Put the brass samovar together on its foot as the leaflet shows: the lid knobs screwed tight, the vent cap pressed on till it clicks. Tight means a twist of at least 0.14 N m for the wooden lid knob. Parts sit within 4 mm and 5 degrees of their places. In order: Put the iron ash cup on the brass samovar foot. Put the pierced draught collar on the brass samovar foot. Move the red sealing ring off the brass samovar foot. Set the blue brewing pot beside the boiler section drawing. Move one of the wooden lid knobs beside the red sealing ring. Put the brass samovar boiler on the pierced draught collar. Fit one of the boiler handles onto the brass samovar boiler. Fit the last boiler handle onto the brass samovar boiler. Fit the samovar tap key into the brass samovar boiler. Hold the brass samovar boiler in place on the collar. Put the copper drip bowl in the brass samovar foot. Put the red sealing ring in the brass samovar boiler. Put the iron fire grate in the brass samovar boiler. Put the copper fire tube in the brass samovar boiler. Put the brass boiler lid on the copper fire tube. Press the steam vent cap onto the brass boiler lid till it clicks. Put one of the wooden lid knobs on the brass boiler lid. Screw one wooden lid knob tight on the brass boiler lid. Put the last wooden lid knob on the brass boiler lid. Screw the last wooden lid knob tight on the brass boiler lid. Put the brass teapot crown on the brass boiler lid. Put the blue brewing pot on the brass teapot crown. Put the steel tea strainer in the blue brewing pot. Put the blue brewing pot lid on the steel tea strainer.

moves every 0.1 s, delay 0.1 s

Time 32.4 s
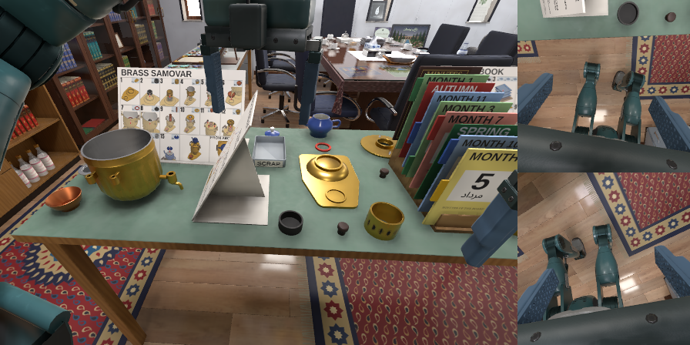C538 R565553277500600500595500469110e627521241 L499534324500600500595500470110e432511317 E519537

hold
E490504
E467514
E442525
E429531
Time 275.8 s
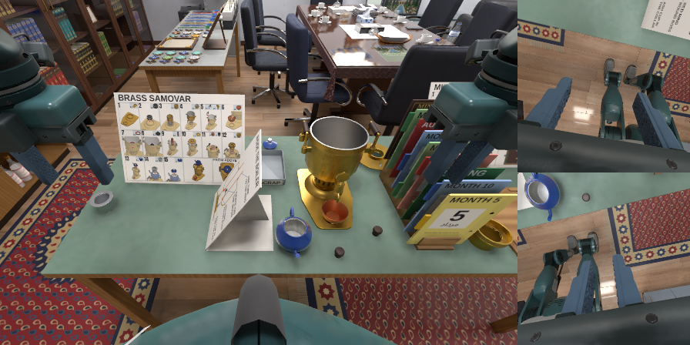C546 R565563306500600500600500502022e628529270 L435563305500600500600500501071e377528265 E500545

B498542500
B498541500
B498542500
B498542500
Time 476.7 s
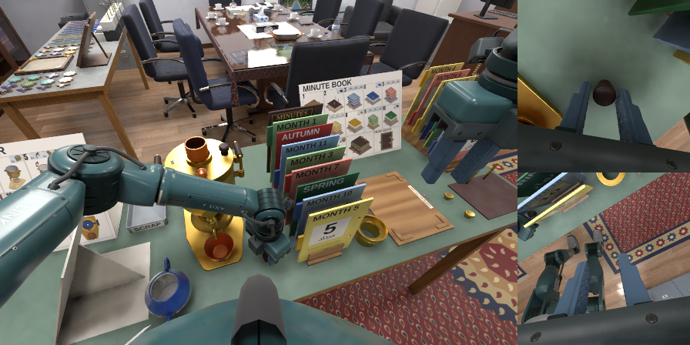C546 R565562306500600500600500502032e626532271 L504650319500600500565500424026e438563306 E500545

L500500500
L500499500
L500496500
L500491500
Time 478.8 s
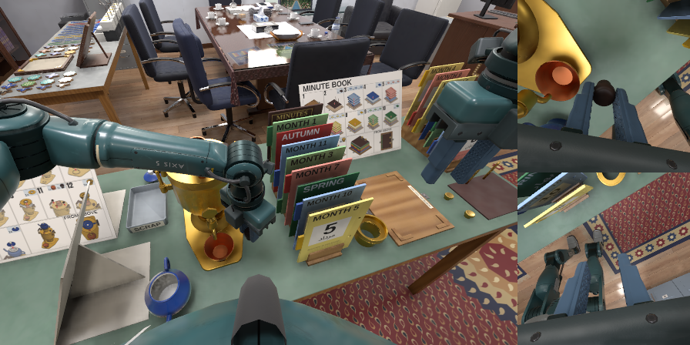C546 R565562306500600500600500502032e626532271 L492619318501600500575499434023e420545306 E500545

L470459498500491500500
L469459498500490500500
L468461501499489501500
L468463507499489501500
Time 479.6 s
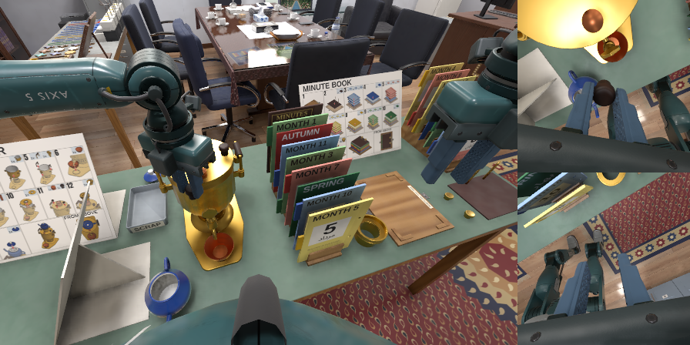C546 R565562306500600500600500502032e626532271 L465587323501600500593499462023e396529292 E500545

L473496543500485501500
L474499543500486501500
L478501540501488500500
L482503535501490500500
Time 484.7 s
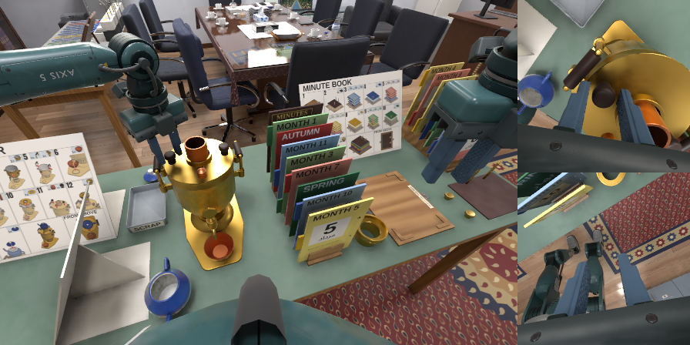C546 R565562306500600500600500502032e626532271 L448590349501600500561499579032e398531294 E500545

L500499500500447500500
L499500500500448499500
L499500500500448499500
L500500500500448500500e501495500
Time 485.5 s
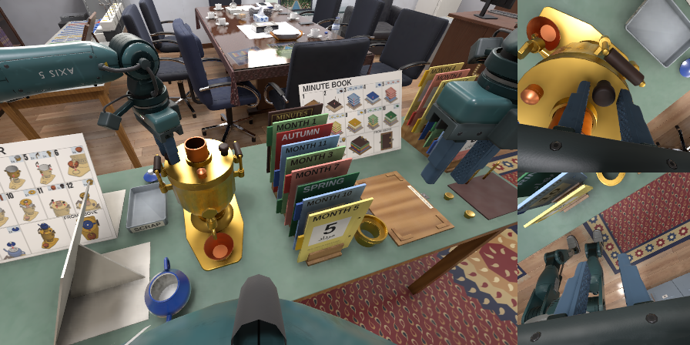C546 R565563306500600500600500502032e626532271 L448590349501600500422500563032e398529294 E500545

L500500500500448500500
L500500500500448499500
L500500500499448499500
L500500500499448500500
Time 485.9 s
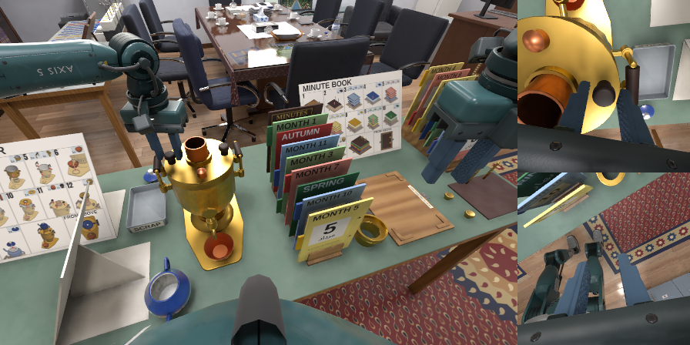C546 R565562306500600500600500502032e626532271 L448590349501600500400501491032e398527293 E500545

L500500500500448500500
L500500500500448500500e501493499
L500500500500448499500
L500500500500448500500
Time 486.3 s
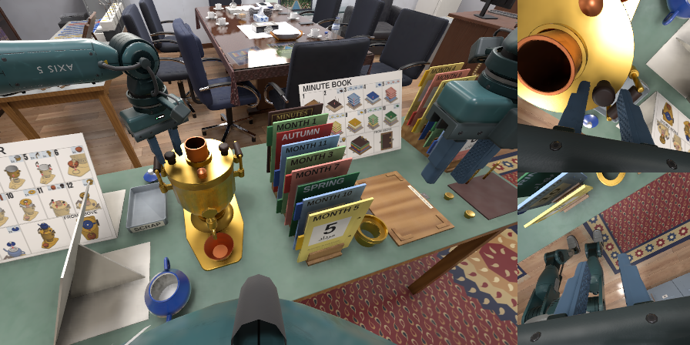C546 R565562306500600500600500502032e626532271 L448591349500600500434500425032e399525293 E500545

L500500500500459500500
L500500500500480500500
L500500500
hold
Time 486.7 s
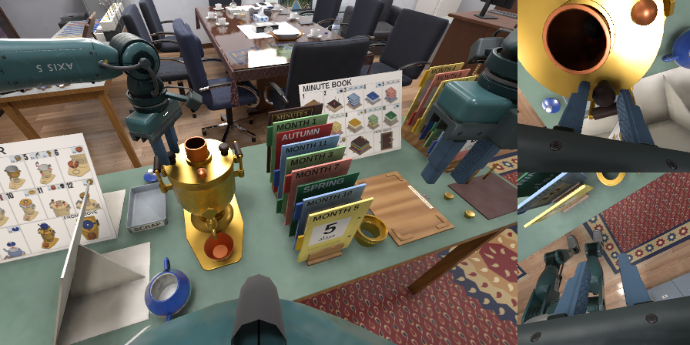C546 R565562306500600500600500502032e626532271 L448591349500600500476500403032e399524293 E500545

L500500500500500500468
hold
hold
hold
hold
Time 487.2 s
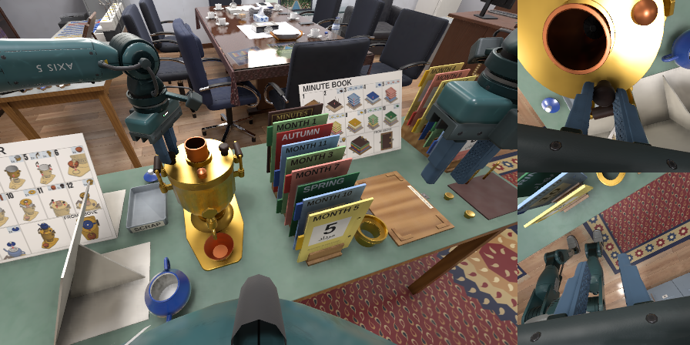C546 R565562306500600500600500502032e626532271 L448591349500600500476500403023e399524293 E500545

hold
R499500500500502500500 L500500500500512500500
R497500502500505499500 L500500500500532500500
R494500503501509498503 L500501500500546500500
R492500505501513498500 L500501500500551500500
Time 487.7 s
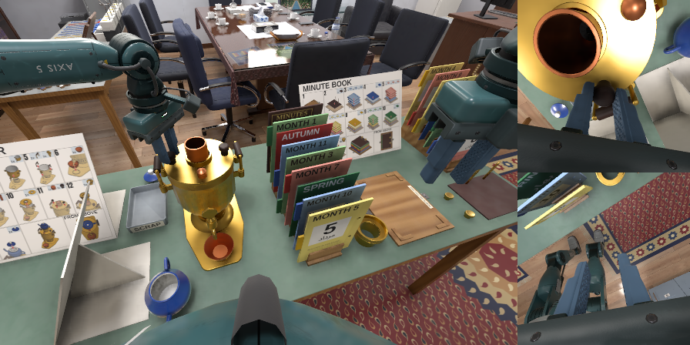C546 R564562306501600500600499496033e625532273 L448591349501600500448501415023e399525293 E500545

R491500505501516497495 L500501500500552501500e500501500
R490500506501517497500e491488511 L500502500500552501500
R490500506501518497494e492486509 L500502500500553501500
R490500506501518498504e491487509 L500502500500553501500
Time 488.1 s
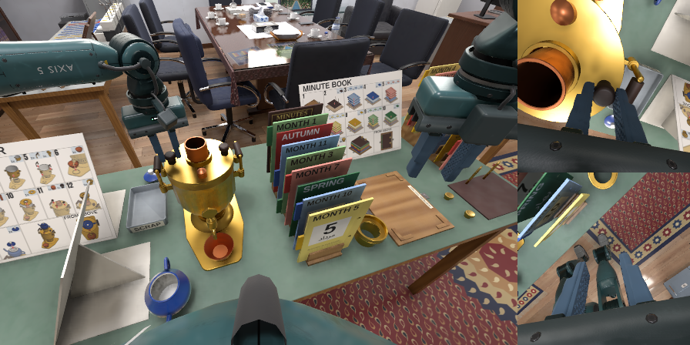C546 R560562308505600501597496476035e622529277 L448590349501600500406501465023e399526293 E500545

R490500505501517497490e491489510 L500502500500552501500
R490500505502517497497e490489510 L500502500500552501500
R489500506502517497500e489488510 L500501500500553500500
R490500506501517498500e489488509 L500501500500553500500
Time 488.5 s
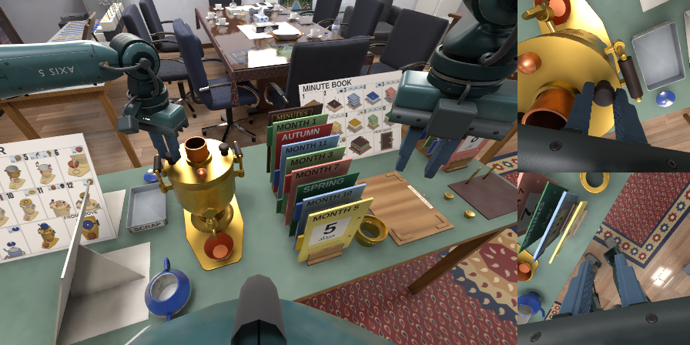C546 R556563311510600501586492449029e617523282 L448591349501600500413500550023e398528294 E500545

R491499505501515498500e490488507 L500501500500552501500
R493499503501511498500e492487504 L500501500501552501500
R496500502501507499500 L500501500501552500500
R499500501500503500503 L500501500500553500500
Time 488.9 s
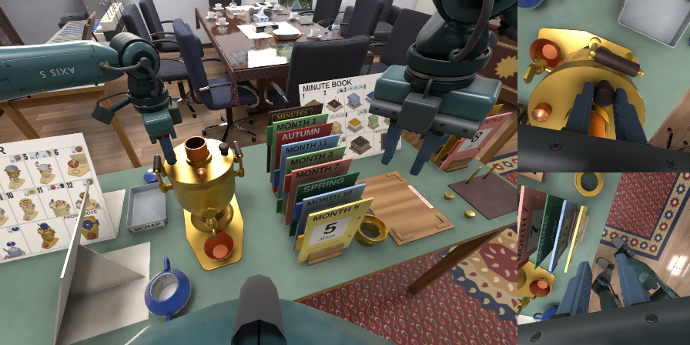C546 R552562312513599500574491433029e613518284 L448591349500600500472500596023e398529294 E500545

L500501500500553501500
R500500500500500500496 L500501500501552501500
L500501500500552500500
L500501500500552500500e500500500
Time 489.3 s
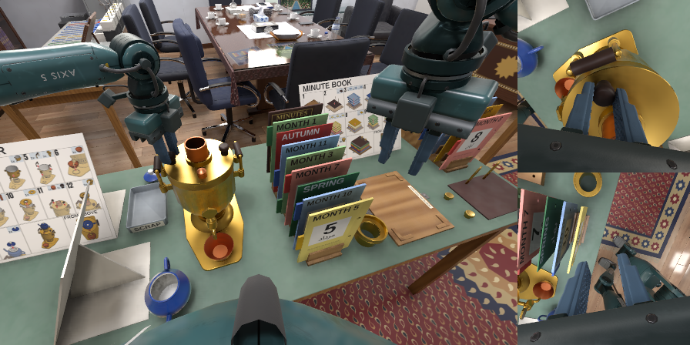C546 R552562313513599500573491432032e613518284 L448591349500600500539500592023e398531294 E500545

R500500500500500500506 L500501500500552500500
L500501500500552500500
L500501500500552500500
L500501500501553500500
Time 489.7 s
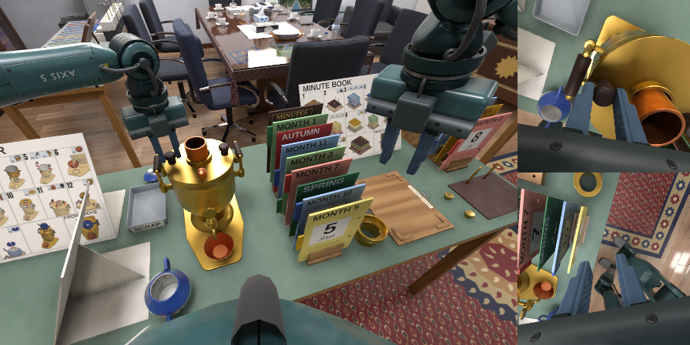C546 R552562313513599500573491432028e613518284 L448591349501600500595499530023e398532294 E500545

L500501500501553501500
L500501500500552501500
L500501500500541501500e501500501
L500501500500521500500
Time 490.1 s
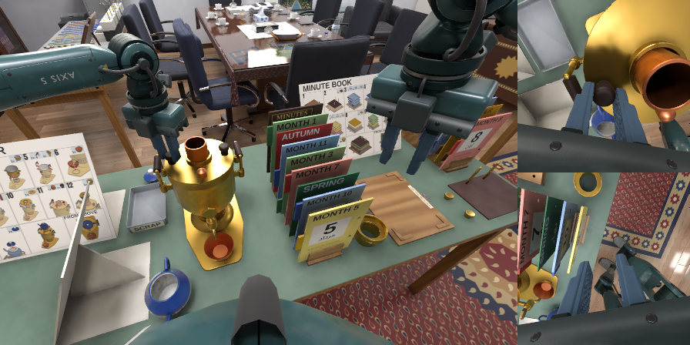C546 R552562313513599500573491432028e613518284 L448591349501600500593499464023e397533294 E500545

hold
hold
hold
L500501500500499500514
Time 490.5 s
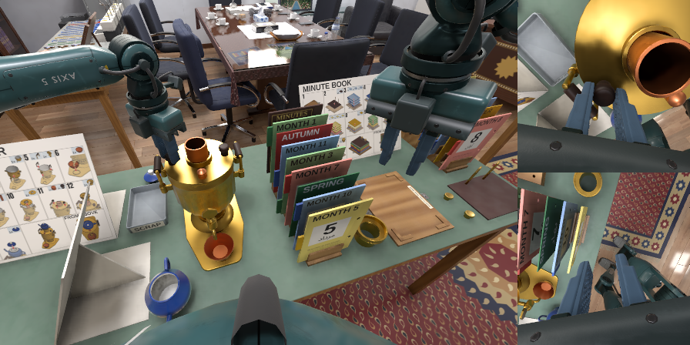C546 R552563313513599500573491432028e613518284 L448591349501600500585499447023e397533294 E500545

L500501500500499500509
hold
hold
L500499500500489500500
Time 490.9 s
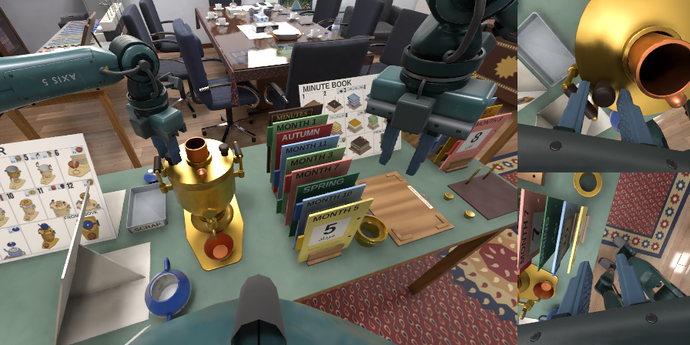C546 R552563313513599500573491432028e613518284 L448591349501600500585499448032e397533294 E500545

L500499500500468500500
L500499501500453500500
L500499500500448500500e501495500
L500500500500448500500
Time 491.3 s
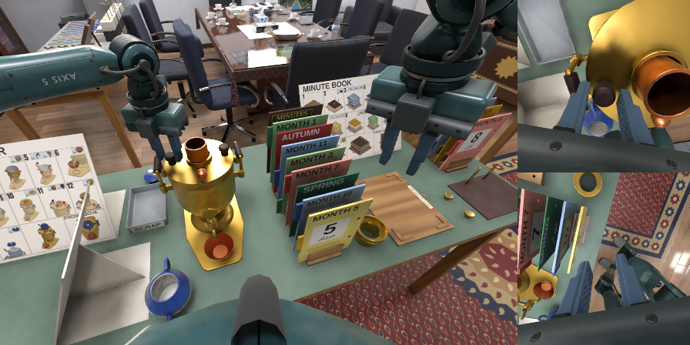C546 R552563313513599500573491432028e613518284 L448591349500600500600500495032e397533294 E500545

L500500500500448499500
L500500500500448499500
L500500500500447499500
L500500500500447500500e501495500
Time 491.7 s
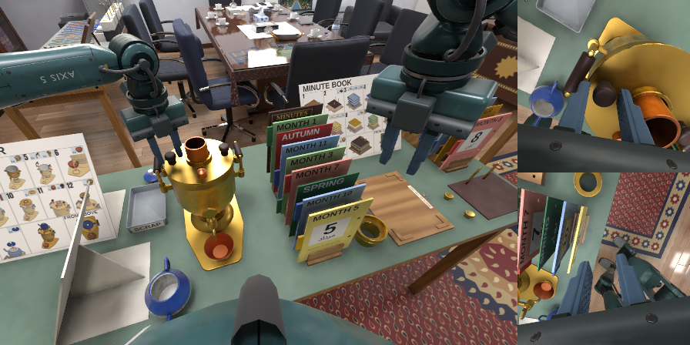C546 R552562313513599500573491432028e613518284 L448591349501600500575499566032e397531294 E500545

L500500500500448500500
L501499500500448499500
L500500500500448499500
L499500500500448499500
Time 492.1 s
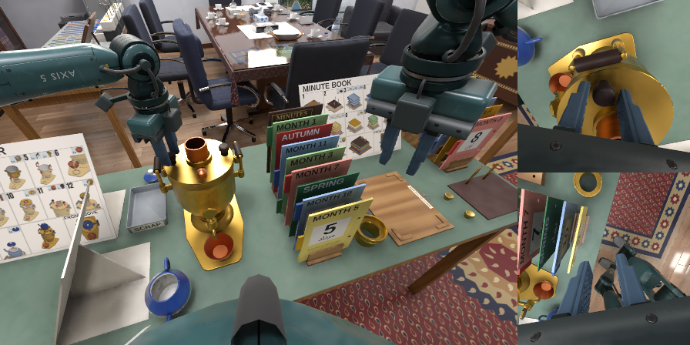C546 R552563313513599500573491432028e613518284 L448591349500600501508499600032e398530294 E500545

L500500500499448499500e501496500
L500500500499447500500
L500500501500447500500
L500500500500448500500
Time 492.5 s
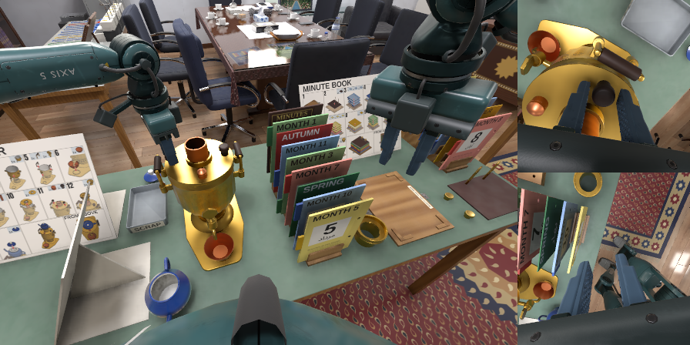C546 R552563313513599500573491432028e613518284 L448591349500600500429500570032e398529294 E500545

L500500500500448499500e501493499
L500500500500448499500
L500499500500447500500
L500500500500447500500
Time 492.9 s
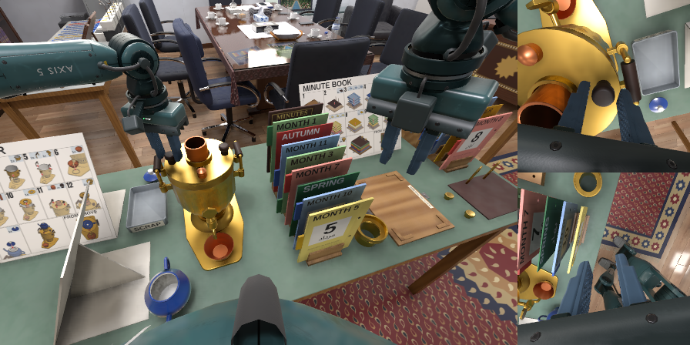C546 R552562313513599500573491432028e613518284 L448590349501600500400501501032e398526293 E500545

L500500500500448500500
L500500500500448499500
L500500500500447499500
L500500500499447500500
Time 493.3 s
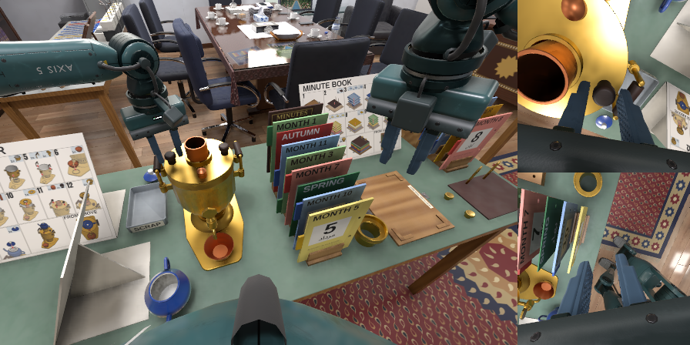C546 R552562313513599500573491432028e613518284 L448590349501600501422501438032e399526293 E500545

L500500500499448500500e503492500
L500500500500460500500
L500500500500480500500
hold
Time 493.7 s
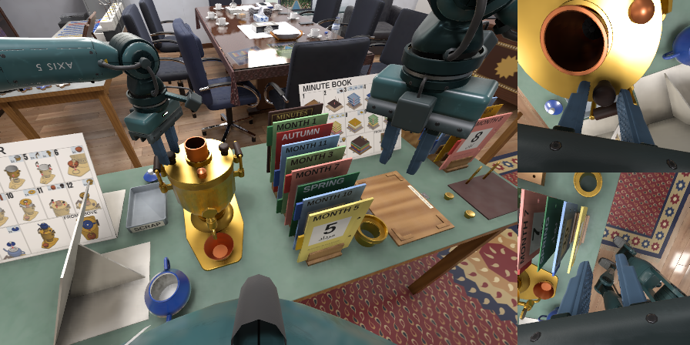C546 R552562313513599500573491432028e613518284 L448590349500600500475500403032e399523293 E500545

hold
L500500500500500500468
hold
hold
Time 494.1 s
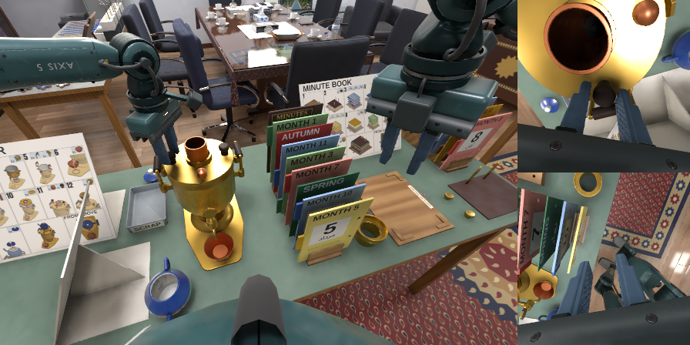C546 R552562313513599500573491432028e613518284 L448591349500600500477500403024e399523293 E500545

hold
hold
hold
R499500501500502500503 L500500500500512500500
R497500502500505499500 L500501500500532500500
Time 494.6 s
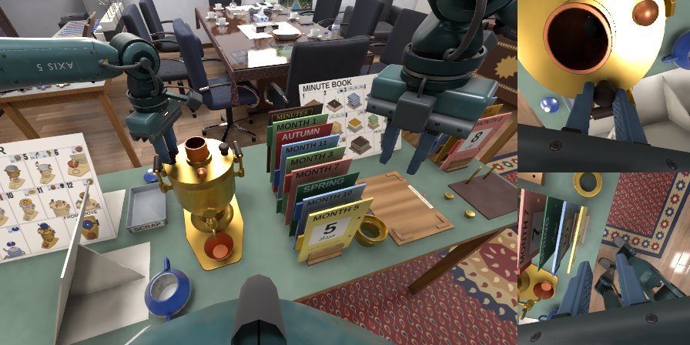C546 R552562313513599500572491432028e613518284 L448591349500600500475500403023e399523293 E500545

R494500503501510498500 L500501500500547500500
R491500504501515497495 L500501500500552500500
R489500506501518497494 L500501500500552500500
R488500506501519497500e485488509 L500502500500552500500
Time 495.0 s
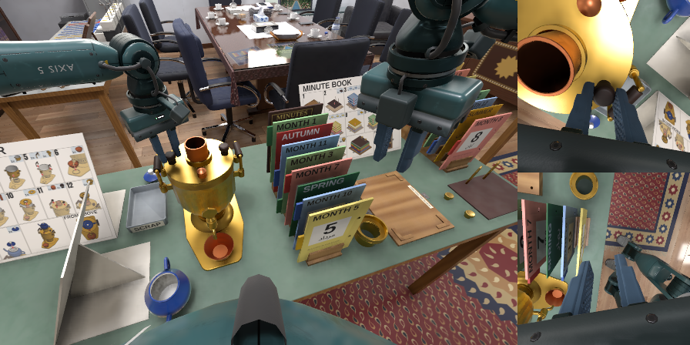C546 R549562314516599499559489420025e610517287 L448591349501600500420500440023e399526294 E500545

R488500505502519497500e485486507 L500502500501552501500
R489499505502519497500e485489507 L500502500501552501500
R489500506501518497500e486493508 L500502500500552500500
R489500506501518497503 L500502499500553501500
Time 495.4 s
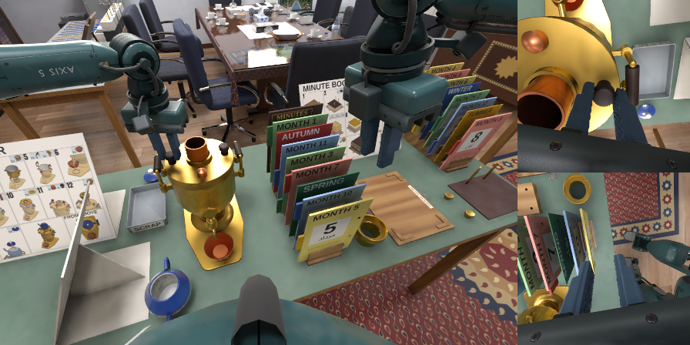C546 R544562317520598495531489406025e602511291 L448591349501600500402501522023e398528294 E500545

R488500506502519497497 L500502499500553501500
R488500505502519498500 L500501500500552501500e500501500
R488500505501518498500 L500501500500552501500
R489500505501518497500 L500501500500552501500
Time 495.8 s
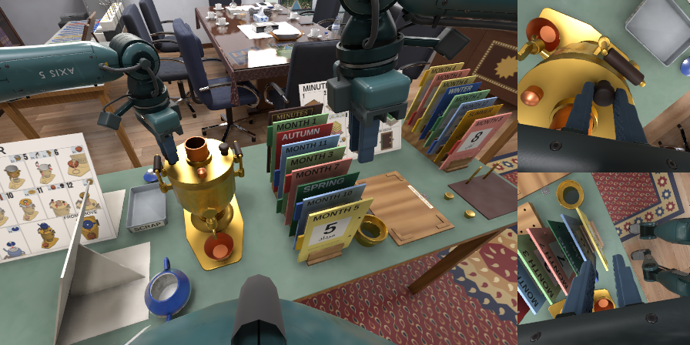C546 R539562319522597492506490401022e597510294 L448591349501600500438500578023e398528294 E500545

R490500505501516497500 L500501500500552500500
R492501503501513498500 L500501500500553500500
R495501502500508499500 L500501500500553500500
L500501500500552500500e499499499
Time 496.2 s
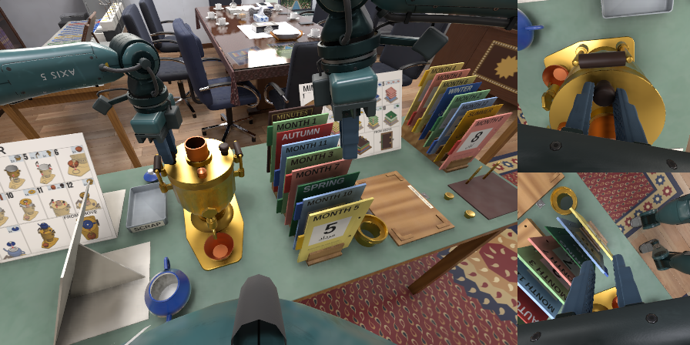C546 R535562320523596487483491402022e591508297 L448591349501600500520500598023e398531294 E500545

L500501500501552501500
L500501500501552501500
L500501500500553500500
L500501500500552500500
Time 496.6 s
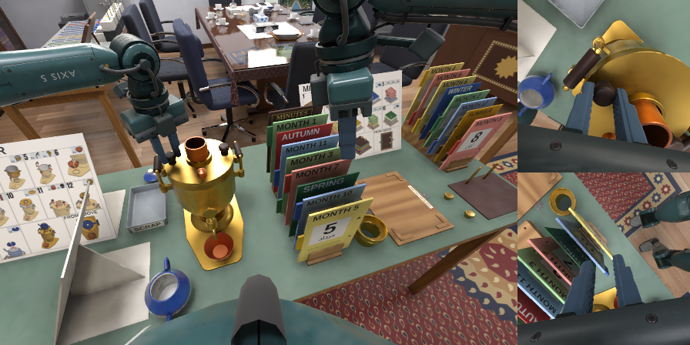C546 R535563320523596487483491402022e591508297 L448591349501600500582499557023e398531294 E500545

L500501500500552500500
L500501500500553501500
L500501500500553501500
L500501500500552500500e500500500
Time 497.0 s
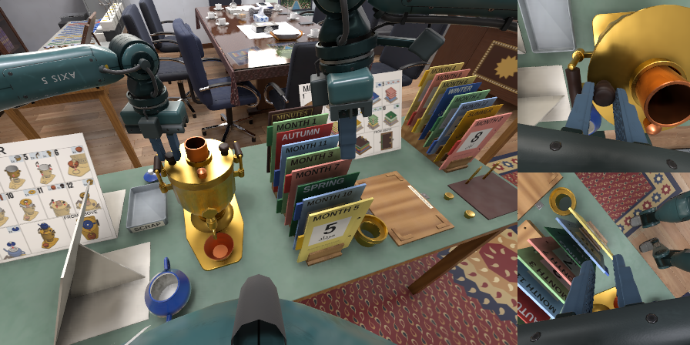C546 R535562320523596487483491402022e591508297 L448591349501600500600499493023e397532294 E500545

L500501500500541500500
L500501500500520501500
hold
hold
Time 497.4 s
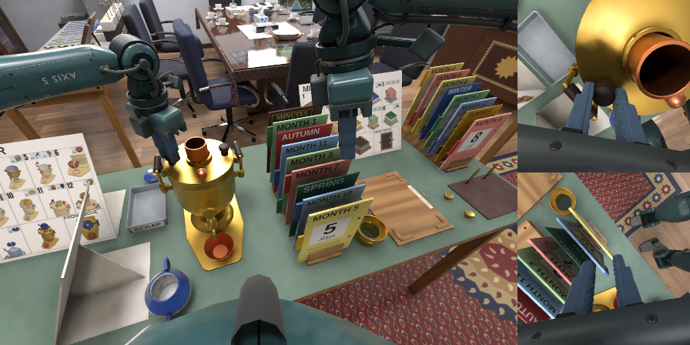C546 R535563320523596487483491402022e591508297 L448591349501600500586499449023e397533294 E500545

L500501500501500500514
L500501500501500500509
L500501500500500500500
hold
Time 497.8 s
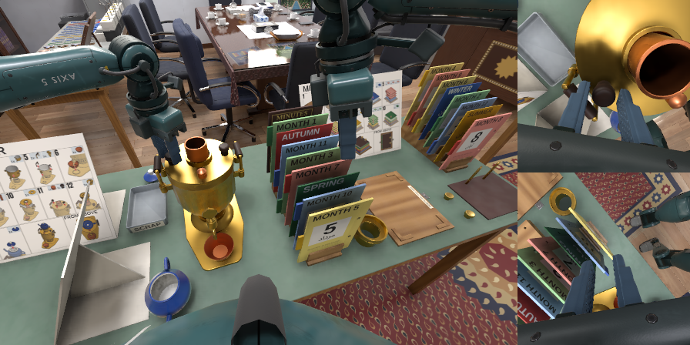C546 R535563320523596487483491402022e591508297 L448591349501600501586500448032e397533294 E500545

L500499500500496500500
L500499500500478500500
L500499500500459500500
L500499500500450500500
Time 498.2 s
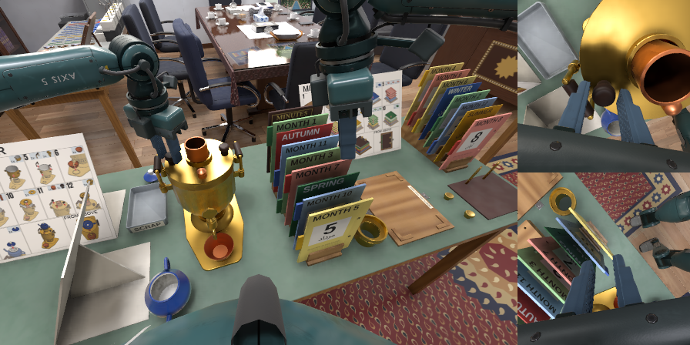C546 R535563320523596487483491402022e591508297 L448591349501600500595499468032e397533294 E500545

L500499500500448500500e501495500
L500500500500448499500
L500500501500448499500
L500500501500448499500
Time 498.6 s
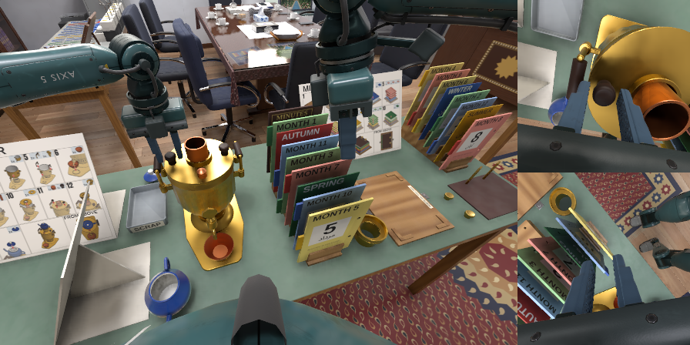C546 R535563320523596487483491402022e591508297 L448591349501600501586499551032e397531294 E500545

L500500500500448499500
L500500500500447499500e501495500
L500500500499448500500
L500500500499448500500
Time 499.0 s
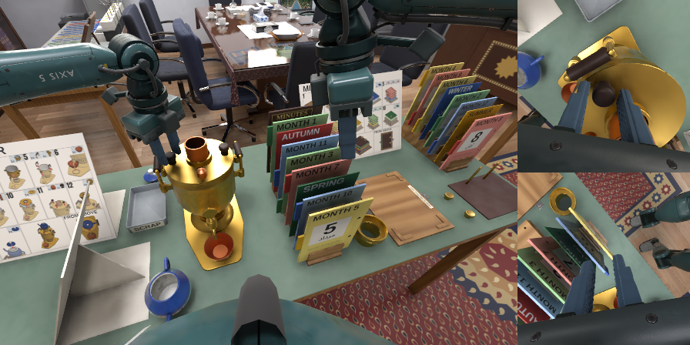C546 R535562320523596487483491402022e591508297 L448591349501600501535499594032e398530293 E500545

L500500500500448500500
L500500500500448499500
L500500500500448499500
L499500500500448500500e501494500
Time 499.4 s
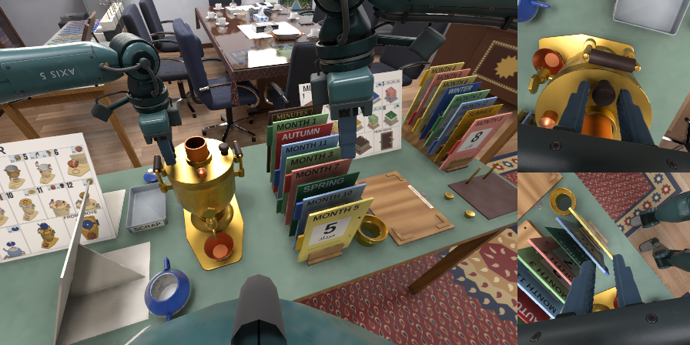C546 R535562320523596487483491402022e591508297 L448591349501600500461500592032e398529294 E500545

L500500500500447500500
L501500500500448499500
L500500499500448499500
L499500500500448500500
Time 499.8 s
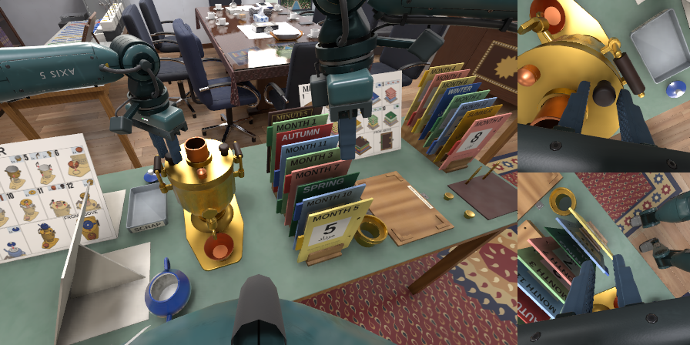C546 R535563320523596487483491402022e591509297 L448591349501600500408501539032e398528294 E500545

L500500500500448500500e502494500
L500500500499448500500
L500500500500447499500
L500500500500448499500
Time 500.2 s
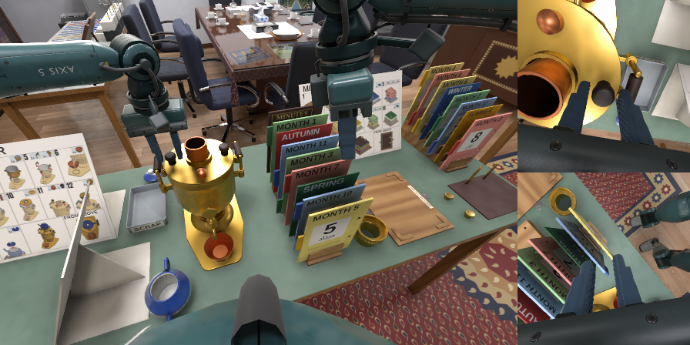C546 R535563320523596487483491402022e591509297 L448591349500600500407500463032e399526294 E500545

L500500500500448500500
L500500500499448500500
L500500500500452500500e502494500
L500500500500469500500
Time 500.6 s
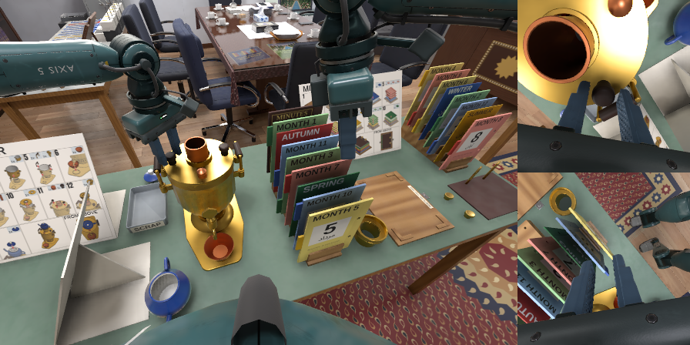C546 R535563320523596487483491402022e591508297 L448591349500600500459500409032e399525293 E500545

hold
R500500500
L500500500500500500468
hold
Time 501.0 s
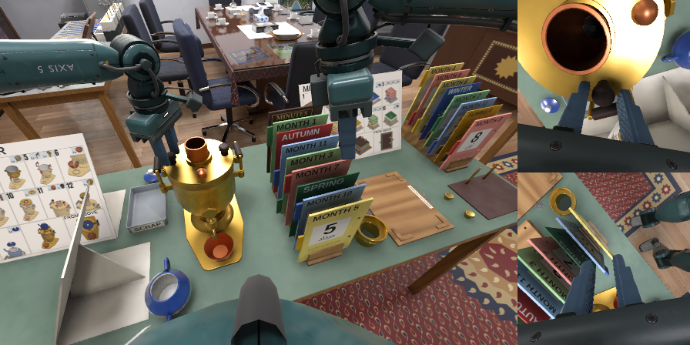C546 R535563320523596487483491402022e591508297 L448591349500600500476500403032e399524293 E500545

hold
hold
R500500500500501500503 L500500500500504500500
R498500501500504500500 L500500500500522500500
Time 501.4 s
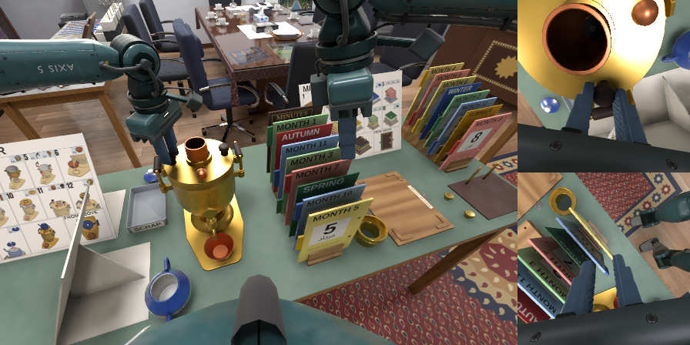C546 R535563320523596487483491402024e591508297 L448591349500600500474500403023e399524293 E500545

R495500502500508499496 L500501500500541500500
R491501503500513498500 L500501500500550500500
R489502504500517498493 L500501500500552500500
R488503505500518498500 L500501500500552500500e500501500
